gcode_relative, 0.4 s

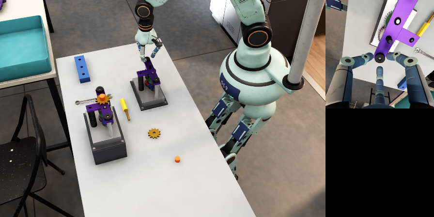R 373 -234 166, 0 0 -100, 95 -30 0, 36, tips 0 -26 147, 23 13 147, -22 13 147. Base. Camera 899 843 1147, -33 -58 -75, -87 49 1

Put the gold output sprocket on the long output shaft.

G91 G1 X-0.1 Y0.1 Z7.1
